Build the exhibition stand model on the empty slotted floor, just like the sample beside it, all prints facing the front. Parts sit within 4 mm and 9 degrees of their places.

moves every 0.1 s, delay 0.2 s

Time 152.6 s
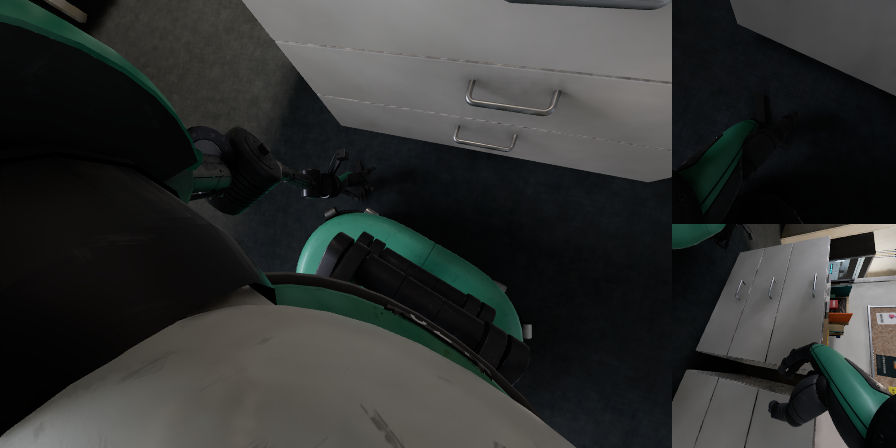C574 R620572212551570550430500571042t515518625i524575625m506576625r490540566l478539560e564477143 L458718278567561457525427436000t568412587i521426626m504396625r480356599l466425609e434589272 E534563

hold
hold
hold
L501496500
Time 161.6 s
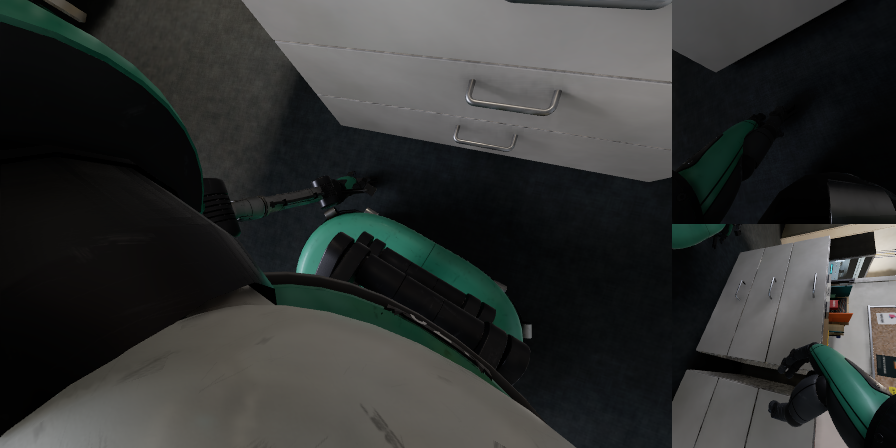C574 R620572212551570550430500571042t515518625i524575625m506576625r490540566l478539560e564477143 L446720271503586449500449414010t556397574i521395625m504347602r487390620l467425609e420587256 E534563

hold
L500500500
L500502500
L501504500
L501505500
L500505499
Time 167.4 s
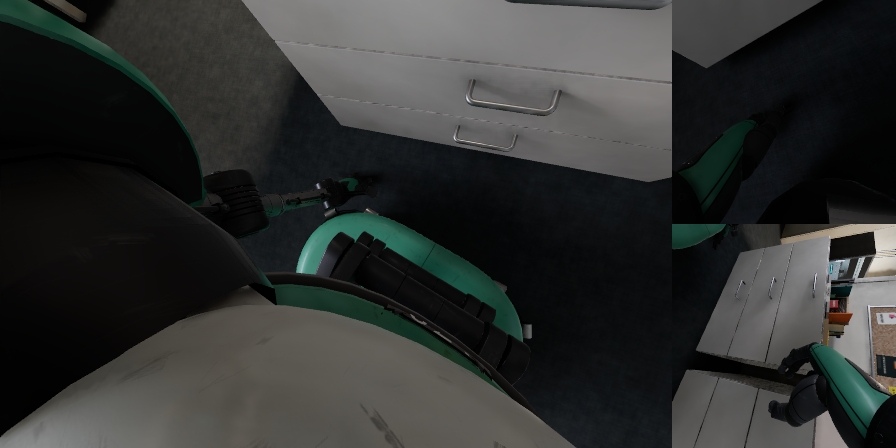C574 R620572212551570550430500571042t515518625i524575625m506576625r490540566l478539560e564477143 L446726271503586450500450414021t556396574i524375614m504345600r486375614l467425609e430590259 E534563

Li499504503r498499499
Li500503502r497498499
Li501501501r498497499
Lr500498499
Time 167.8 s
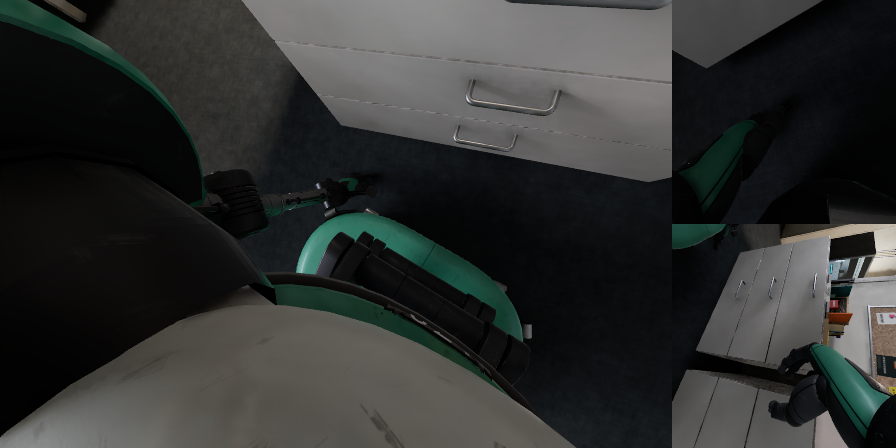C574 R620572212551570550430500571042t515518625i524575625m506576625r490540566l478539560e564477143 L446726271503586450500450414021t556396574i522376615m504346600r485376614l467425609e430590259 E534563

Lr502498499
Lr504499499
Lr505500499
Lr504501499
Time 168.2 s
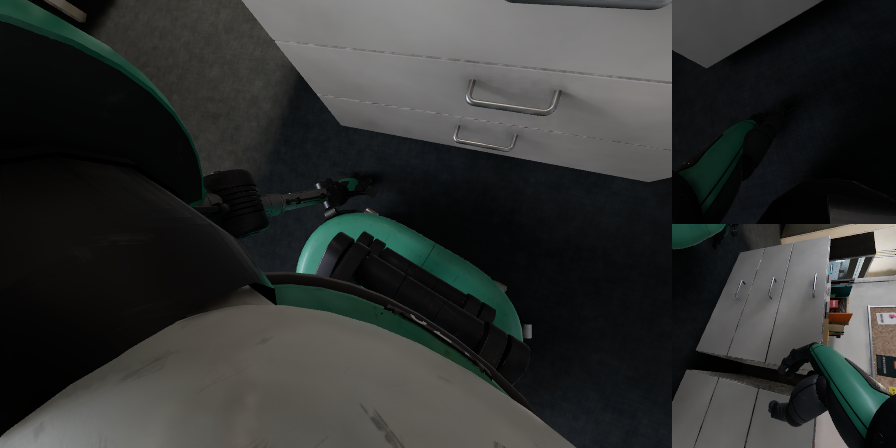C574 R620572212551570550430500571042t515518625i524575625m506576625r490540566l478539560e564477143 L446726271503586450500450414020t556396574i523377616m504346600r485374614l467425609e430590259 E534563

Li501495497r501495496
Lr497491495
Li501495496r493494497
Li501494495r491496498
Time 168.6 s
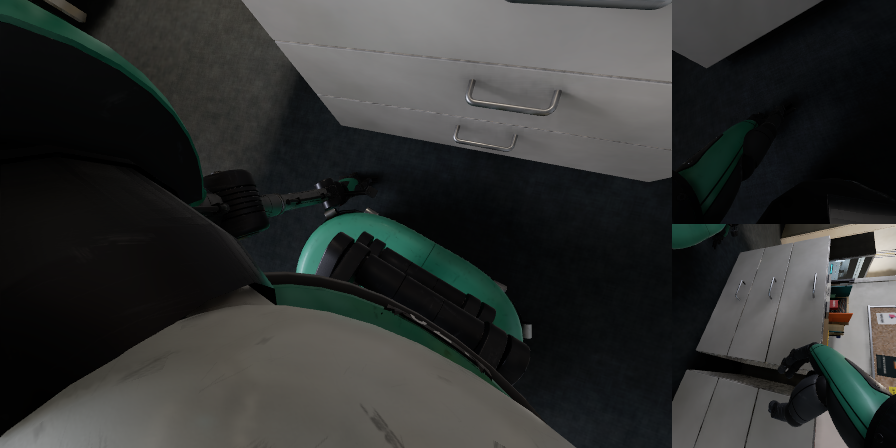C574 R620572212551570550430500571042t515518625i524575625m506576625r490540566l478539560e564477143 L446726271503586450500450414021t556396574i523375615m504345600r489374613l467425609e430590259 E534563

Li501493494r490497498
Li501492493r494497499
Lr501499500
Li500499500r508501500
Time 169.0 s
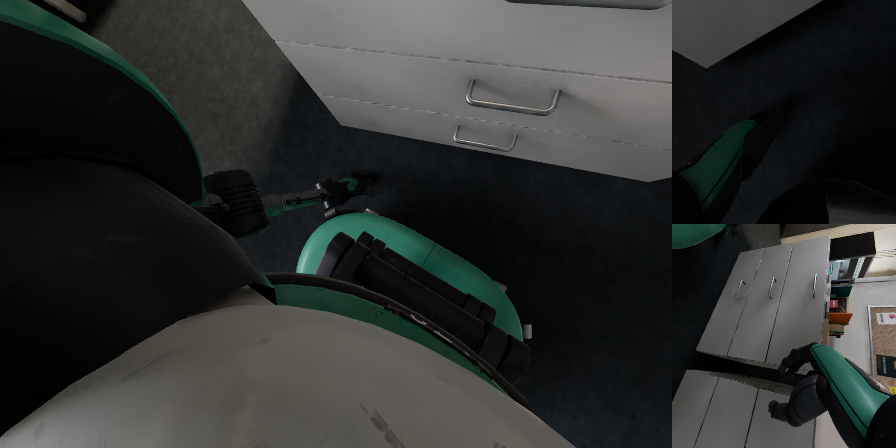C574 R620572212551570550430500571042t515518625i524575625m506576625r490540566l478539560e564477143 L446726271503586450500450414024t556396574i524372611m504343597r479370611l467425609e430590259 E534563

Li499506505r512495495
Li498506505r512494494
Li497506505r511495493
Li499500500r506497495
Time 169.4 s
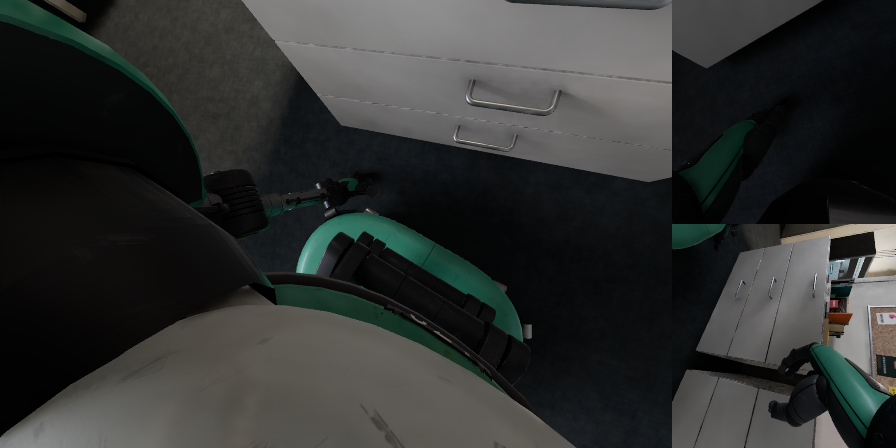C574 R620572212551570550430500571042t515518625i524575625m506576625r490540566l478539560e564477143 L446726271503586450500450414023t556396574i524374613m505343598r487371612l467425609e430590259 E534563

Li500497498r499497497
Li501495497r490497500
Lr489504505
Li502494495r489507506
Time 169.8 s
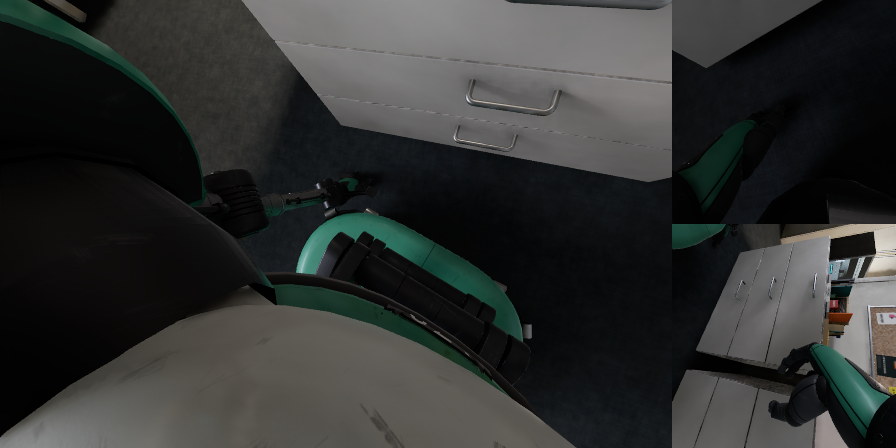C574 R620572212551570550430500571042t515518625i524575625m506576625r490540566l478539560e564477143 L446726271503586450500450414022t556396574i523376615m506343598r492371610l467425609e430590259 E534563

Li503494495r490507505
Li502493494r499500501
Li502492494r505496497
Li499495496r508495496
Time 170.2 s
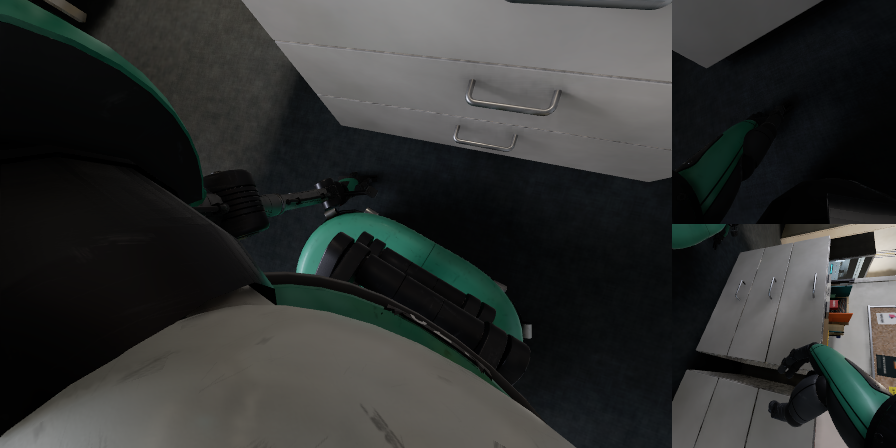C574 R620572212551570550430500571042t515518625i524575625m506576625r490540566l478539560e564477143 L446726271503586450500450414023t556396574i525372612m504345599r477377616l467425609e430590259 E534563

Li496500501r511493494
Li493505504r511491492
Li492506504r510489490
Li495507504r504490491
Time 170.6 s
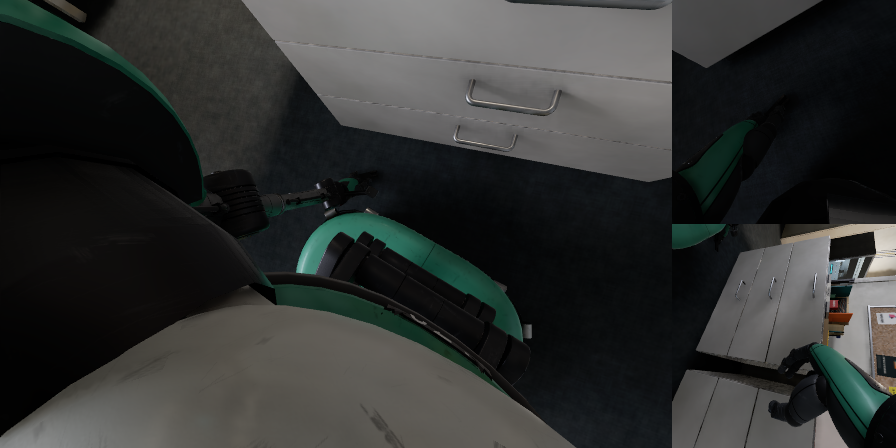C574 R620572212551570550430500571042t515518625i524575625m506576625r490540566l478539560e564477143 L446726271503586450500450414024t556396574i524370611m504343598r488374613l467425609e430590259 E534563

Li501501501r496492495
Li505497498r489499501
Lr488504505
Li506495496r489507506
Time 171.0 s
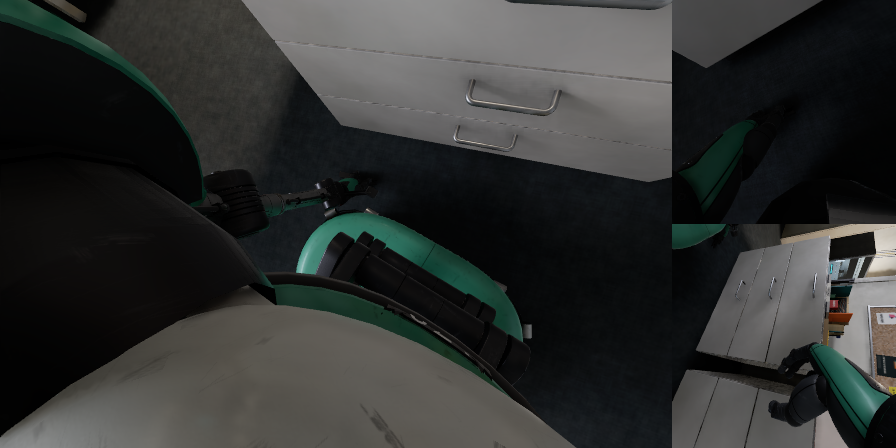C574 R620572212551570550430500571042t515518625i524575625m506576625r490540566l478539560e564477143 L446726271503586450500450414022t556396574i520376615m506342596r491369609l467425609e430590259 E534563

Li506494496r492508505
Li506494496r501502501
Li503494495r506497498
Li499494495r508495497
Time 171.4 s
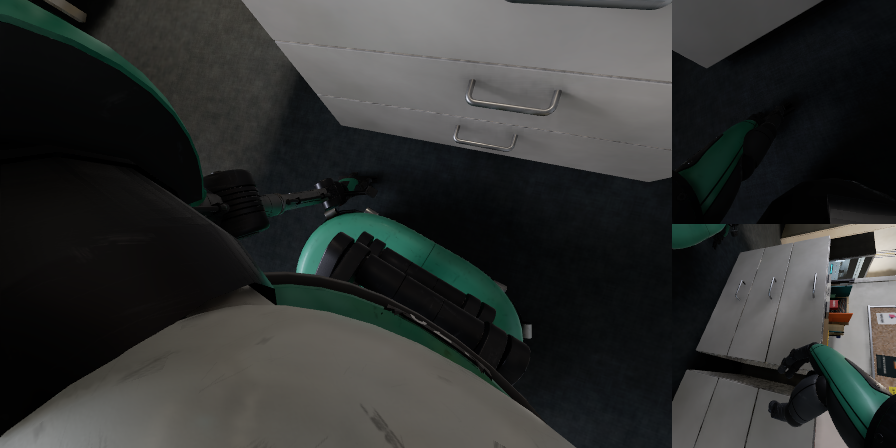C574 R620572212551570550430500571042t515518625i524575625m506576625r490540566l478539560e564477143 L446726271503586450500450414022t556396574i526374614m504345600r477376616l467425609e430590259 E534563

Li494494495r510493494
Li490494494r511493493
Li489494494r510494493
Li492494494r504493493
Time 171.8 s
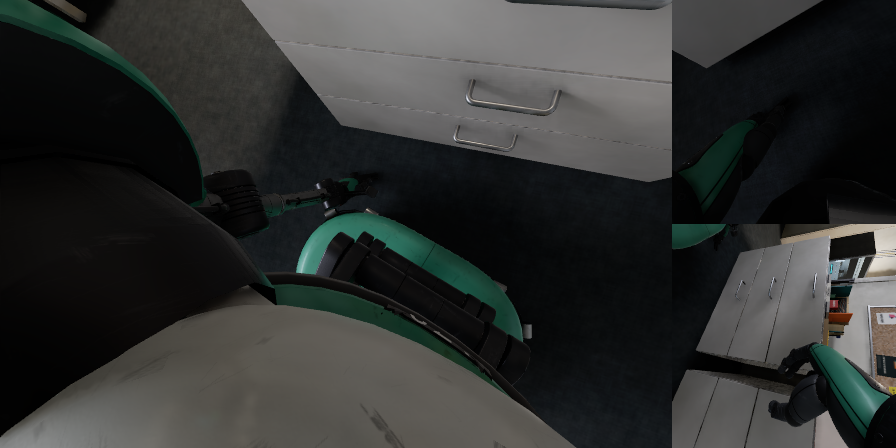C574 R620572212551570550430500571042t515518625i524575625m506576625r490540566l478539560e564477143 L446726271503586450500450414024t556396574i525371612m504344598r487373613l467425609e430590259 E534563

Li498494495r496493495
Li507494495r488497500
Li513494495r488504505
Li512498498r489507506
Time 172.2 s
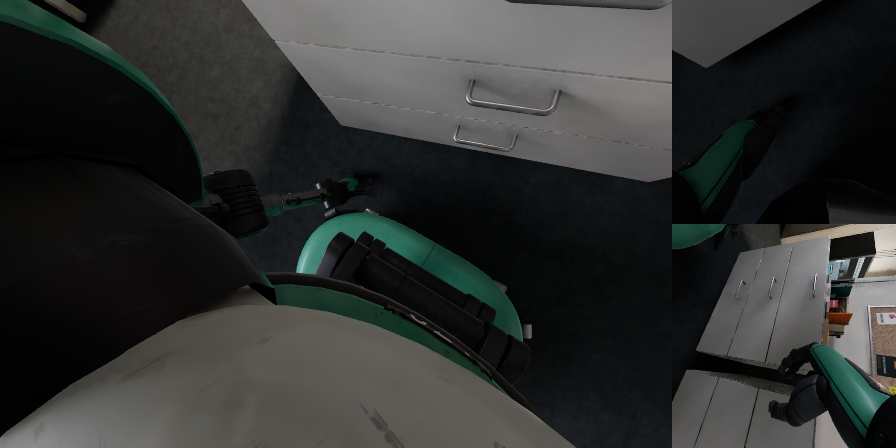C574 R620572212551570550430500571042t515518625i524575625m506576625r490540566l478539560e564477143 L446726271503586450500450414026t556396574i516369609m504342595r492370609l467425609e430590259 E534563

Li512502501r491507505
Li508506504r496503503
Li502506505r504497499
Li493505505r511492494
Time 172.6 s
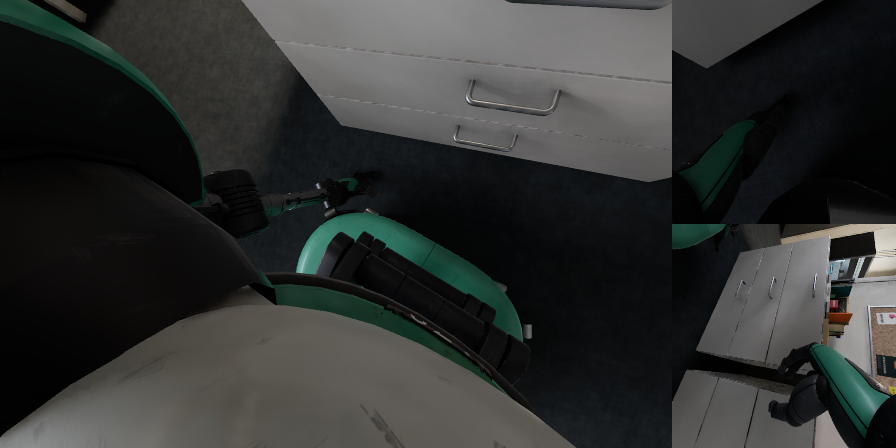C574 R620572212551570550430500571042t515518625i524575625m506576625r490540566l478539560e564477143 L446726271503586450500450414024t556396574i531370610m504344598r477377616l467425609e430590259 E534563

Li492497498r511493494
Li494494496r512494494
Li497492494r510495493
Li497489491r506494493
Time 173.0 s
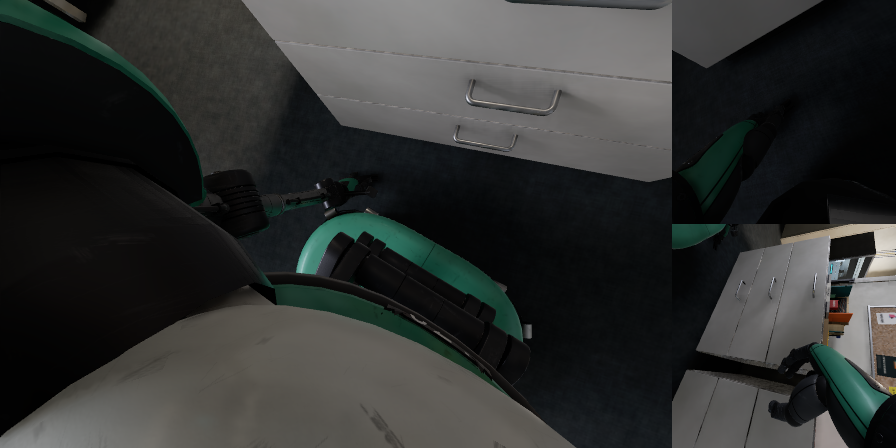C574 R620572212551570550430500571042t515518625i524575625m506576625r490540566l478539560e564477143 L446726271503586450500450414022t556396574i526374614m505345599r487373613l467425609e430590259 E534563

Li496492493r497493494
Li497494494r488496499
Li499494494r488503504
Li502495494r489506506
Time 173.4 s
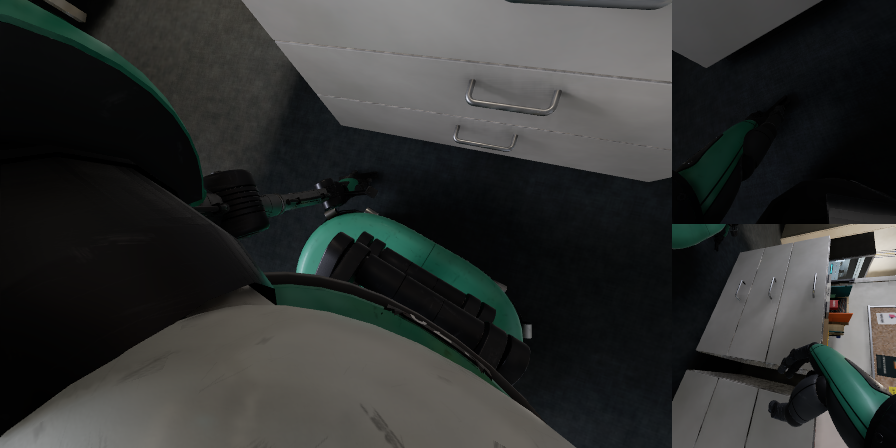C574 R620572212551570550430500571042t515518625i524575625m506576625r490540566l478539560e564477143 L446726271503586450500450414027t556396574i522368609m503341595r493370609l467425609e430590259 E534563

Li504495495r490507506
Li504496497r495507505
Li502504504r501500501
Li500506505r510493496
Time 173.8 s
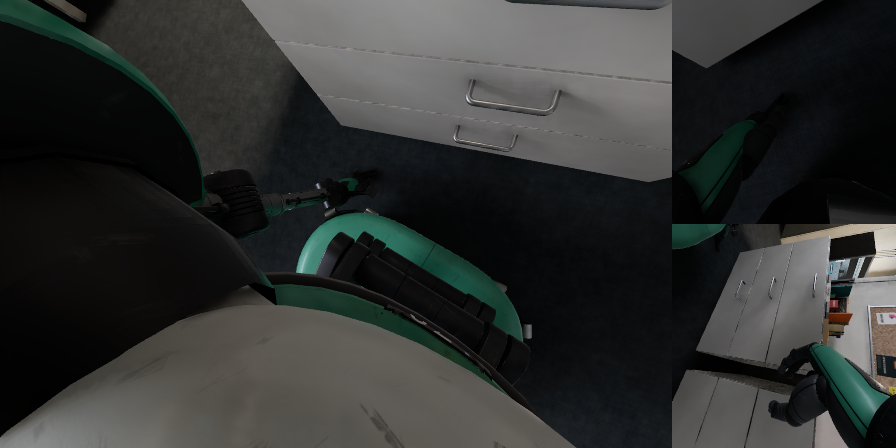C574 R620572212551570550430500571042t515518625i524575625m506576625r490540566l478539560e564477143 L446726271503586450500450414027t556396574i525367607m503342596r478377616l467425609e430590259 E534563

Li498506505r511490493
Li496506505r511493494
Li494504503r511494494
Li498497498r507495494
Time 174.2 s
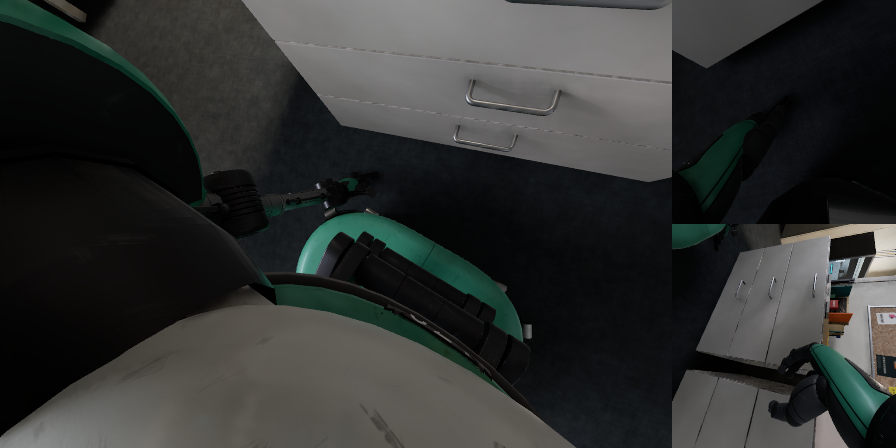C574 R620572212551570550430500571042t515518625i524575625m506576625r490540566l478539560e564477143 L446726271503586450500450414023t556396574i525373612m505344599r487374614l467425609e430590259 E534563

L500500499500501501500i501494495r500493494
L499500499501501503500i503494495r490492494
L498500500i503494495r487492495
L499499500i503494495r487495497
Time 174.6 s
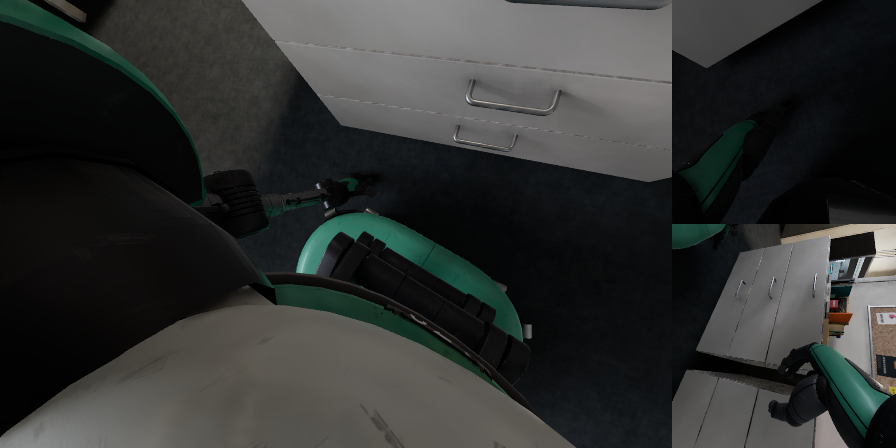C574 R620572212551570550430500571042t515518625i524575625m506576625r490540566l478539560e564477143 L446726271502586450500450414023t556396574i523373613m505344598r493372611l467425609e430590258 E534563

L499497500i503494495r488500501
L500496499i503494495r493504504
L500496500i502494495r501506506
L500496500i500494495r511507505
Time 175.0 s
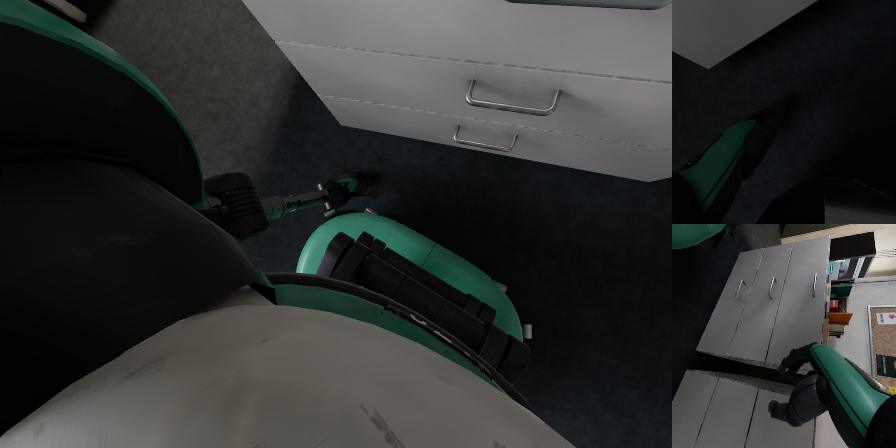C574 R620572212551570550430500571042t515518625i524575625m506576625r490540566l478539560e564477143 L446725271500587450501450413023t556396574i525373613m504343597r477370611l467425609e428590257 E534563

L500495500i497494495r512502501
L500494500i495494494r512493494
L500494501i494494494r508494494
L499494500i494494494r504494494
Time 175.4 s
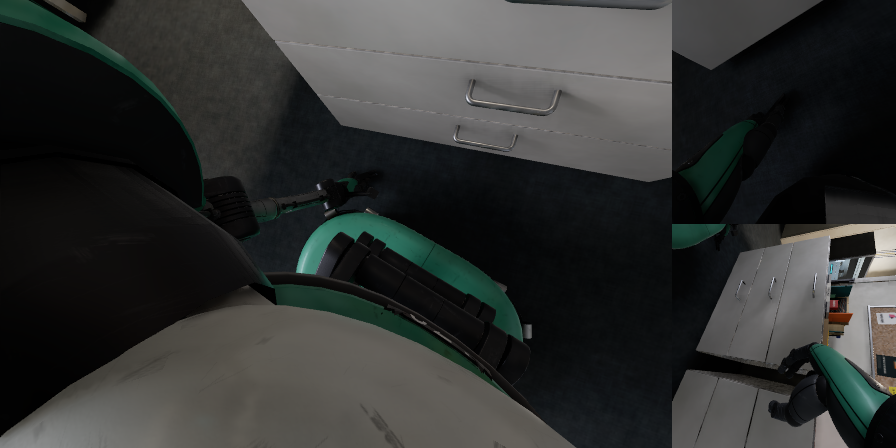C574 R620572212551570550430500571042t515518625i524575625m506576625r490540566l478539560e564477143 L446723271501587450500450413024t556396574i525370610m503345600r487377616l467425609e425589256 E534563

L501494500i496494494r496495494
L500494500i503496497r493498499
L500495500i505499500r494501502
L500495500i505501501
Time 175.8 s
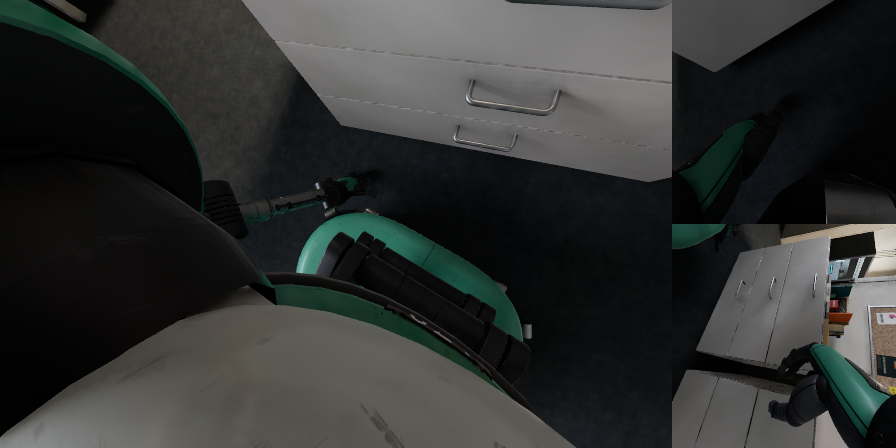C574 R620572212551570550430500571042t515518625i524575625m506576625r490540566l478539560e564477143 L446721271500587450501450413025t556396574i519367607m504347602r490369608l467425609e421588255 E534563

L500496500i502503502
Lr499501501
Li500501501
hold
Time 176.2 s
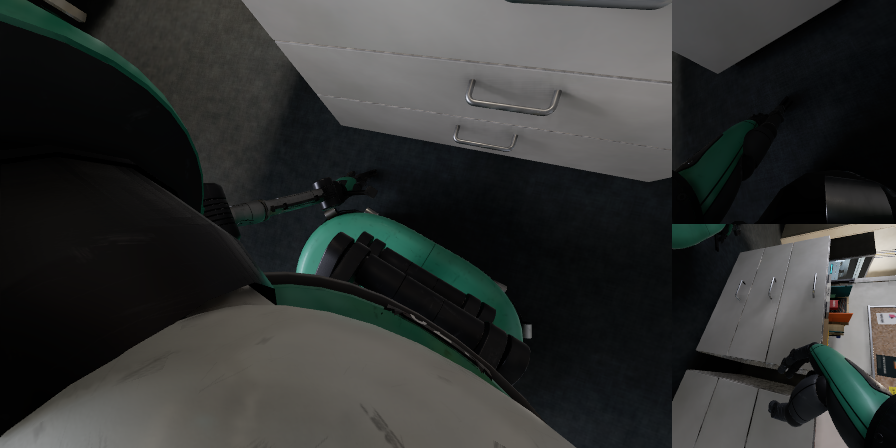C574 R620572212551570550430500571042t515518625i524575625m506576625r490540566l478539560e564477143 L446719271501587450501450413024t556396574i524368609m504347602r486370611l467425609e419587254 E534563

hold
Lt504509505i502493493m500513512r502514507l498512500
Lt503508505i502494494m500514513r502516509l497511501
Lt504508504i502493493m499515513r501517508l498510501
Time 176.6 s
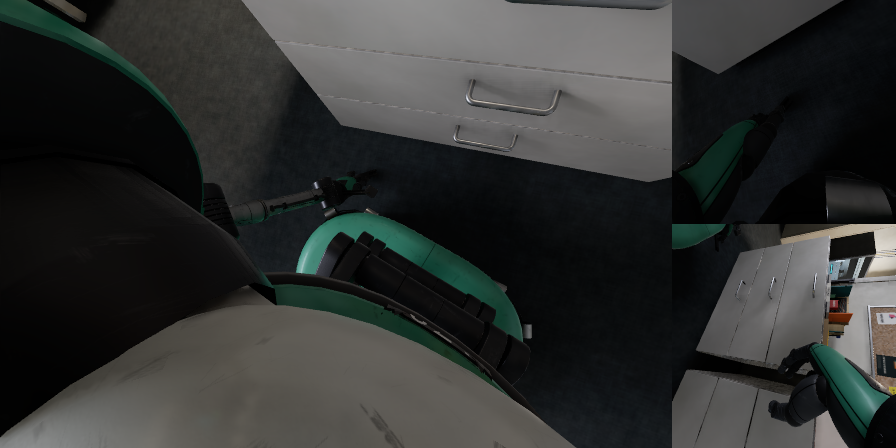C574 R620572212551570550430500571042t515518625i524575625m506576625r490540566l478539560e564477143 L446719271501587450500450413024t556397575i524368609m504347602r485371612l467425609e419587254 E534563

Lt512511503i501493492m499516511r498517506l500510500
Lt515513503m498517510r498518505l501509499
Lt515515504m499517509r499518504
Lt512518508m499518507r501518502
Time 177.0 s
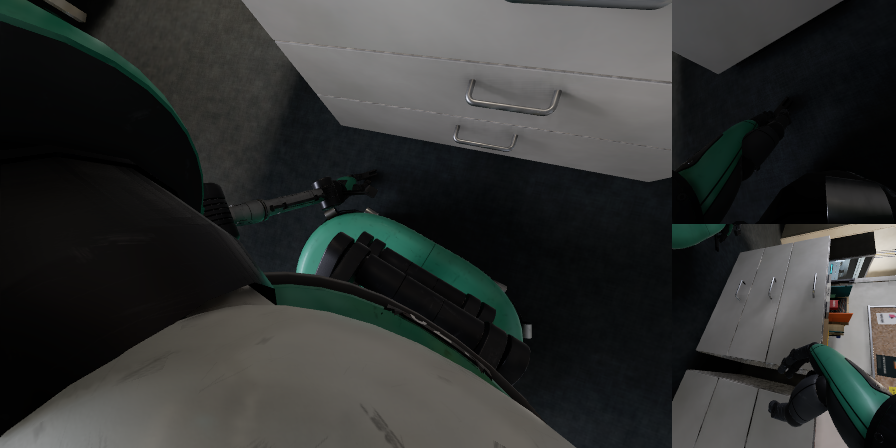C574 R620572212551570550430500571042t515518625i524575625m506576625r490540566l478539560e564477143 L446719271501587450500450413029t561406580i526360601m503365618r486391621l464438610e419587254 E534563

Lt509521511m500518506r501518501
Lt507523511m500519505r501518500
Lt505522509m501519503r502517498
Lt505522506m501519502r502515497
